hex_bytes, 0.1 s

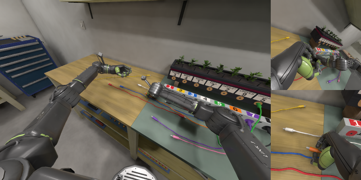R 98 507 489, -37 90 23, 68 10 72, 8, tips 17 31 106, 18 63 107, 6 44 74, -10 40 66, -22 39 60. L -43 329 503, 71 21 -67, -69 1 -73, 9, tips 18 -30 107, 18 -63 107, 6 -44 74, -10 -40 66, -21 -39 60. Base. Camera 504, 0 68 74, 100 0 0

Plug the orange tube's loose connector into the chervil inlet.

800800800800800800FC1800800800800800800800800800800800800800800800800800800800800800E81800800800800800800800800800800800800800800800800800800
